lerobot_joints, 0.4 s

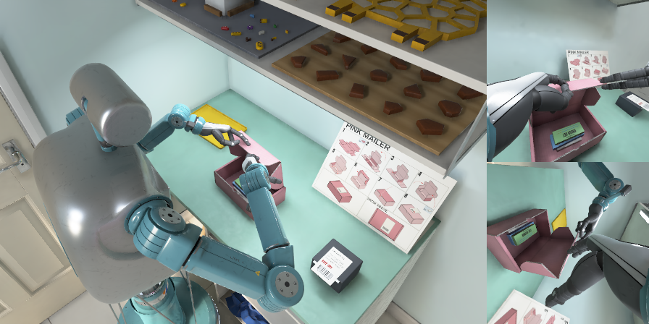R joints 56 51 -56 132 49 -53 -34, 467 -102 1058, 74 5 -67, -6 100 1, 96, tips 15 -10 123, 21 103 125, 4 105 125. L joints 18 21 -18 129 41 -71 53, 441 60 1029, 1 -75 -66, -100 3 -5, 0, tips 33 -78 95, 28 -110 121, 6 -40 64. Torso joints 349. Base. Camera -48 -737 1962, 38 57 -73, 81 -58 -3
{"right_j1.pos": 55.8, "right_j2.pos": 51.1, "right_j3.pos": -56.1, "right_j4.pos": 131.8, "right_j5.pos": 48.9, "right_j6.pos": -52.6, "right_j7.pos": -34.3, "right_grip.pos": 100, "right_thumb_x.pos": 15.1, "right_thumb_y.pos": -10.2, "right_thumb_z.pos": 123.5, "right_index_x.pos": 20.9, "right_index_y.pos": 103.1, "right_index_z.pos": 125.1, "right_middle_x.pos": 4.0, "right_middle_y.pos": 104.7, "right_middle_z.pos": 125.4, "left_j1.pos": 18.4, "left_j2.pos": 21.4, "left_j3.pos": -17.8, "left_j4.pos": 128.9, "left_j5.pos": 40.8, "left_j6.pos": -70.8, "left_j7.pos": 52.6, "left_grip.pos": 0, "left_thumb_x.pos": 32.9, "left_thumb_y.pos": -77.6, "left_thumb_z.pos": 94.9, "left_index_x.pos": 28.1, "left_index_y.pos": -110.2, "left_index_z.pos": 120.8, "left_middle_x.pos": 5.5, "left_middle_y.pos": -40.2, "left_middle_z.pos": 63.8, "t1.pos": 348.9, "forward.pos": 0.0, "left.pos": 0.0, "turn_left.pos": 0.0}

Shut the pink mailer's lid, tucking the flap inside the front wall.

{"right_j1.pos": 64.2, "right_j2.pos": 44.8, "right_j3.pos": -54.0, "right_j4.pos": 120.9, "right_j5.pos": 65.0, "right_j6.pos": -65.2, "right_j7.pos": -22.3, "right_grip.pos": 100, "right_thumb_x.pos": 15.2, "right_thumb_y.pos": -12.6, "right_thumb_z.pos": 122.6, "right_index_x.pos": 20.9, "right_index_y.pos": 106.1, "right_index_z.pos": 124.3, "right_middle_x.pos": 4.0, "right_middle_y.pos": 106.4, "right_middle_z.pos": 125.2, "left_j1.pos": 15.1, "left_j2.pos": 20.8, "left_j3.pos": -18.4, "left_j4.pos": 130.5, "left_j5.pos": 37.5, "left_j6.pos": -70.4, "left_j7.pos": 54.0, "left_grip.pos": 0, "left_thumb_x.pos": 32.9, "left_thumb_y.pos": -78.3, "left_thumb_z.pos": 94.4, "left_index_x.pos": 24.1, "left_index_y.pos": -103.6, "left_index_z.pos": 124.0, "left_middle_x.pos": 5.5, "left_middle_y.pos": -40.3, "left_middle_z.pos": 64.1, "t1.pos": 348.7, "forward.pos": -0.1, "left.pos": 0.0, "turn_left.pos": 0.0}
